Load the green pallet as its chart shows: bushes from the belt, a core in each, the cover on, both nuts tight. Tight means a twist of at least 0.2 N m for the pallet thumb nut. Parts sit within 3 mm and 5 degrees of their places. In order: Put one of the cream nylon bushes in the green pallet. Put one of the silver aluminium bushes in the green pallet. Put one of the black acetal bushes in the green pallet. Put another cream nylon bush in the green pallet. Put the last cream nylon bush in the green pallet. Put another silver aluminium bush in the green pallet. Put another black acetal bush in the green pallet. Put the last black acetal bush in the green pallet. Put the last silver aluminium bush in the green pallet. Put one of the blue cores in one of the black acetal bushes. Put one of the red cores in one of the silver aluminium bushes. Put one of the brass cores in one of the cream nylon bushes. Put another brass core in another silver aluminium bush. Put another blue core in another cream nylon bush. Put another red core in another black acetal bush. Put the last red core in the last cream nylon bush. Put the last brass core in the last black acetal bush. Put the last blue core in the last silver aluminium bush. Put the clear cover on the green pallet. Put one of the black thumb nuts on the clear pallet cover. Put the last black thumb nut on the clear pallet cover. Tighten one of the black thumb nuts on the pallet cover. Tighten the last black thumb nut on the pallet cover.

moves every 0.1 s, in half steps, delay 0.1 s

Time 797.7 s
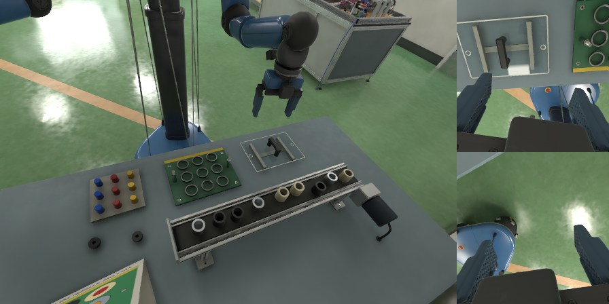C550 R335597352500600500401500487094e370554422 L547597372500600500401500487094e516559443

hold
B501500500
B504500501
L500500500 B508501503
B512502504
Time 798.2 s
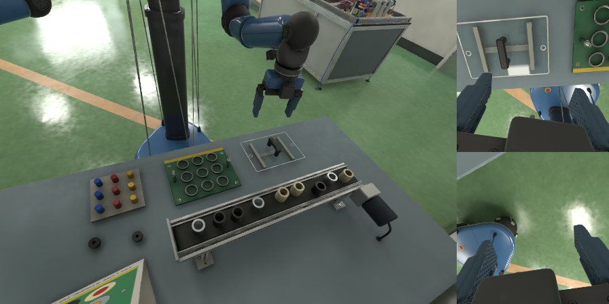C550 R335596351500600500401500486094e371554420 L547596371500600500401500486094e517559442

B516502505
B520502506
B523503507
B526503507
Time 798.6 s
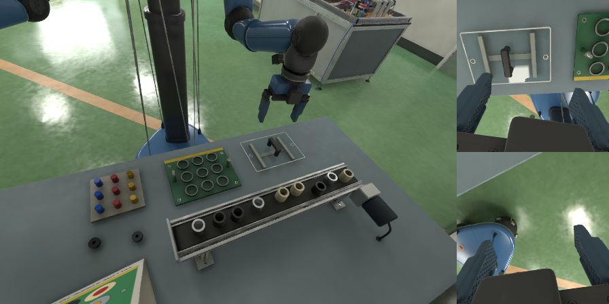C550 R340597340500600500401500484094e374554411 L552596365500600500401500484094e520559435

B528503508
B530504509
B532504510
B533504510
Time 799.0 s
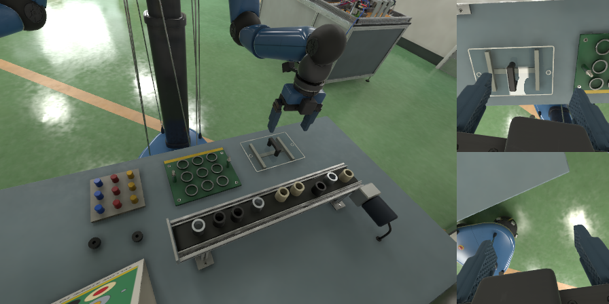C550 R348597325500600500402500482094e380554396 L559596355500600500402500482094e525559424

B534504511
B534504510
B534504510
B534504510
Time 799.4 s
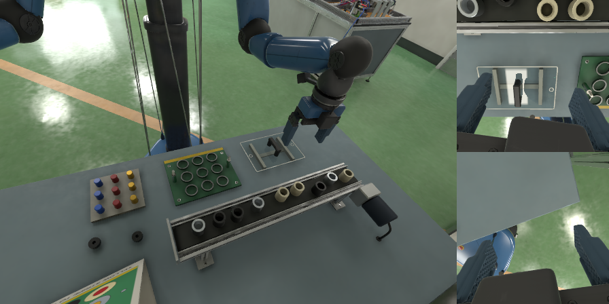C550 R357597307500600500402500479094e387554379 L567597344500600500402500479094e531559412

R500498502 B532504510
B530504509
B528504509
B526503508
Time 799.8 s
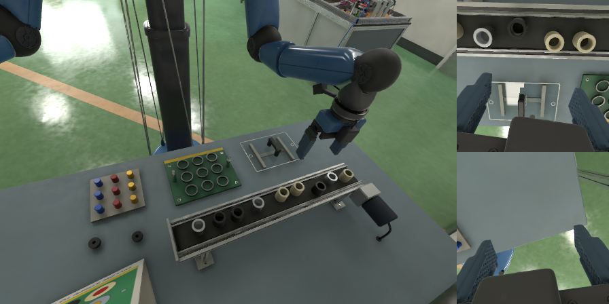C550 R368597289500600500403500476094e394554365 L576597333500600500403500475094e537559401

B523502507
B520502506
B517502505
B512502504
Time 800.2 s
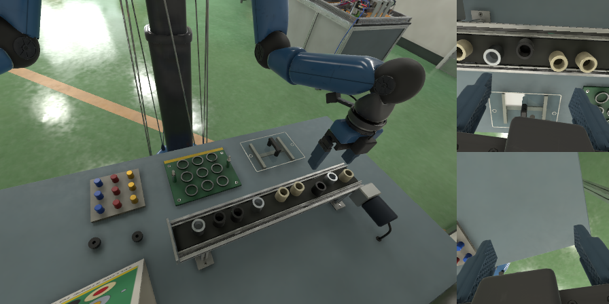C550 R373597281500600500403500474094e399554355 L580597328500600500403500474094e541559394

B508501503
B504500501
hold
hold
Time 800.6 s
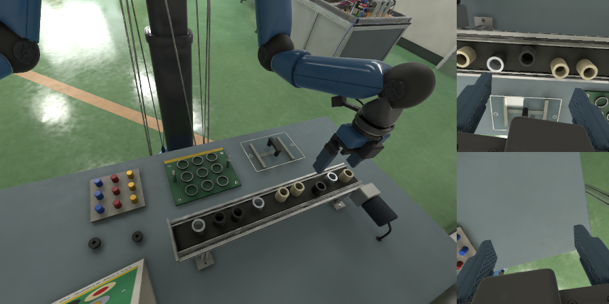C550 R374597279500600500404500474094e400554352 L582597326500600500404500474094e542559393

hold
hold
hold
R518512510500498500460 L512508504500516500460
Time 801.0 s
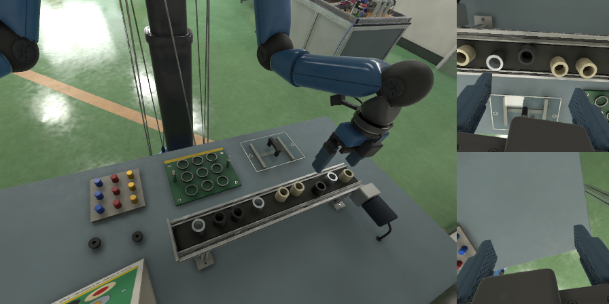C550 R374597279500600500404500473094e400554353 L582597326500600500403500475094e542559393

R535526521500498500460 L524514511500532500460
R551538533500496500460 L528516515500536500460
R563546540500496500500 L526516513500538500460
R569554544500496500460 L528518513500538500470
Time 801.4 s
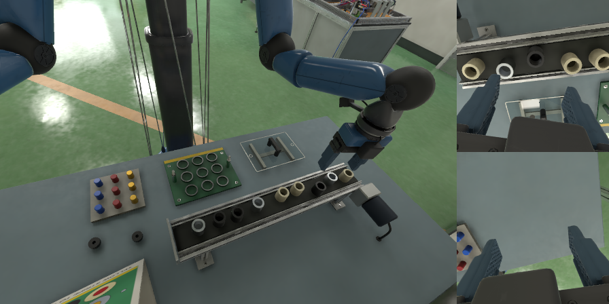C550 R386606286500600500404500471060e406559361 L588600329500600500400500503054e544559394

R569554542500494500465 L528518513500538500500
R569554542 L526516511500538500500
R571554542500496500500 L526516511500538500500
R569554542500494498500 L528518513500536500500
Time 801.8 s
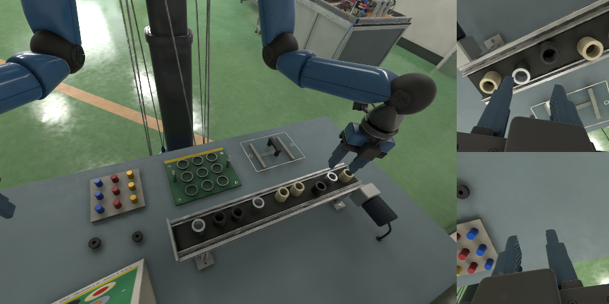C550 R400617294499600500405499468032e412565373 L593604331499600500404499529046e546558394

R569554544500494498500 L528518513500536498500
R569552544500496500500 L526516511500538498500
R569552542500496500500 L528516513500538500500
R569552540500494498500 L528516513500538500500
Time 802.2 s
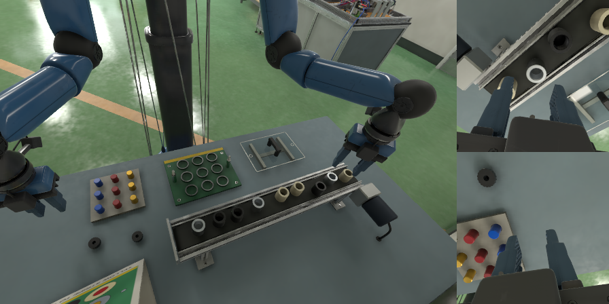C550 R416629304499600500407499464032e416567383 L599608334500600500416500555046e548558395

R565550540500494498500 L526516511500538500500
R551540533 L526516511500536500500
R535528521500498500500 L526518511500536500500
R518514512 L528518513498538498500
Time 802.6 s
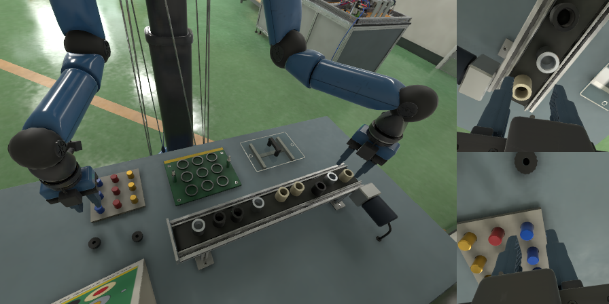C550 R428638311499600500408500461032e418568389 L606613337500600500438499579046e551557395

L528516511498538498500
L526516511500536500500
L522514511500532500500
L514508508500520500500
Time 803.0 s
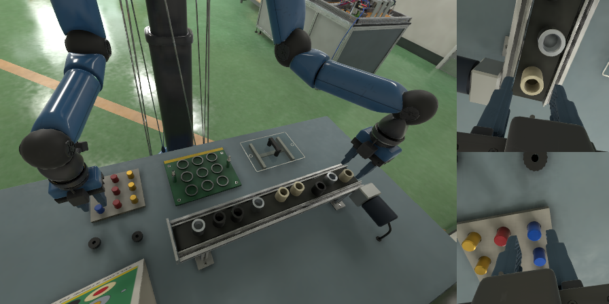C550 R428638311500600500408500461032e418568389 L611616339500600500459500591046e554556395

hold
hold
hold
hold
L498522500
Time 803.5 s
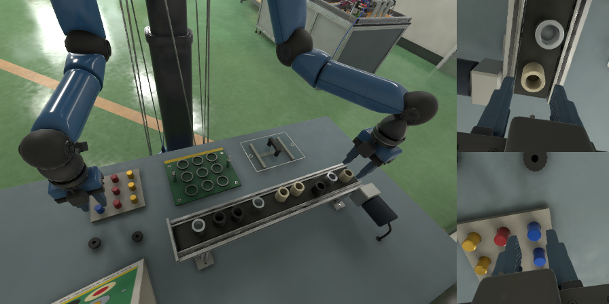C550 R428638311500600500408500461032e418568389 L612616340500600500461500592046e555555395

L498542500
L498542500
L500530500500500498500
L500514500
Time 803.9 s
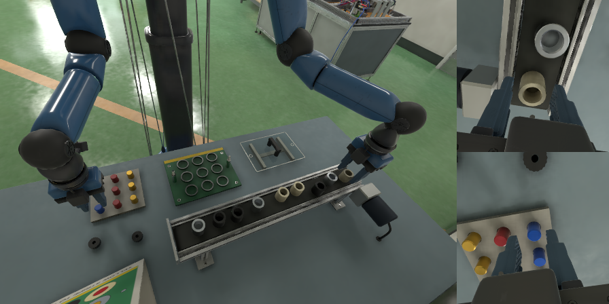C550 R428638311500600500408500461032e418568389 L611625340500600500461500592046e555555395

hold
hold
L500500502
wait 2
L500500502
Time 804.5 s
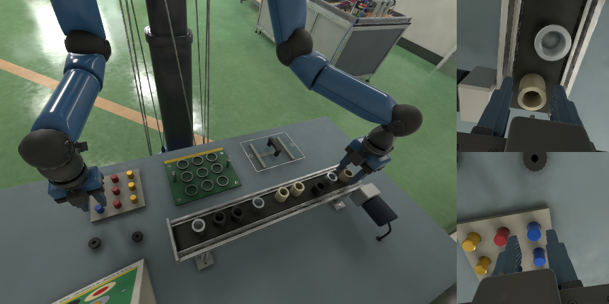C550 R428638311500600500408500461032e418568389 L612625340501600500461500592046e555555395

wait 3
L500500500500500500460
L500500500500500500460
L500498500500500500460
hold
L500500500500500500460
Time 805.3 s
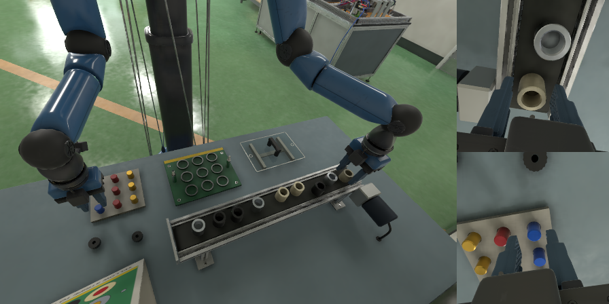C550 R428638311500600500408500461032e418568389 L612625340501600500461500592032e555555395

L500500500500500500469
hold
hold
L500486500
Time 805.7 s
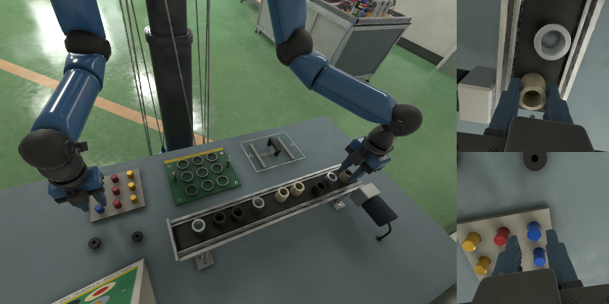C550 R428638311500600500408500461032e418568389 L612625340500600500461500592031e555555395

L498464500
L480452501
L450454497
L422468494
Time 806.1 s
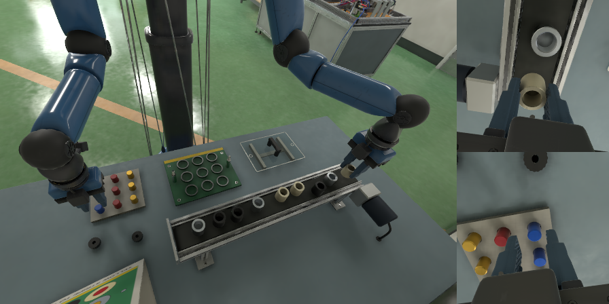C550 R428638311500600500408500461032e418568389 L607616340501600500461501592031e551558397

L400486493
L390498493
L390502493
L392502493
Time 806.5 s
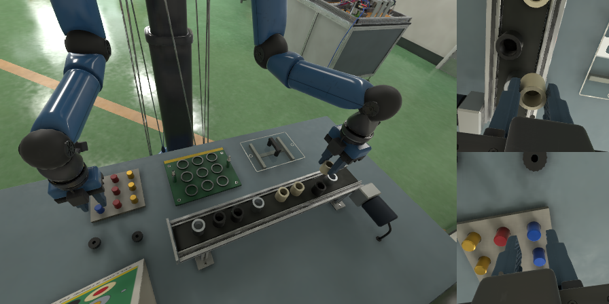C550 R428638311500600500408500461032e418568389 L584614338501600500461500592031e538564403

L390502493
L392504493
L392508493
L390512491
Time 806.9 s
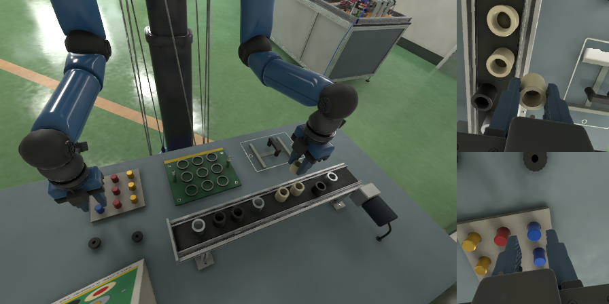C550 R428638311500600500408500461032e418568389 L557616336501600500461500592031e528566409

L392514491
L392518493
L394520493
L394520491
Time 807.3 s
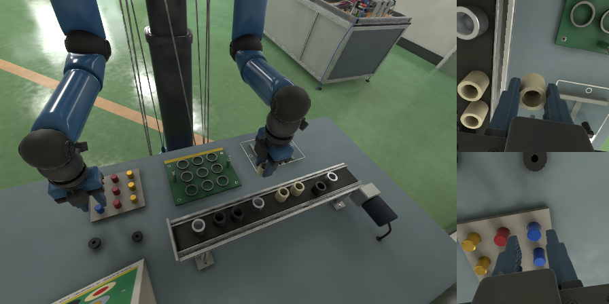C550 R428638311500600500408500461032e418568389 L533619334501600500461500592031e523568413

L394522491
L392522493
L392522493
L394520491
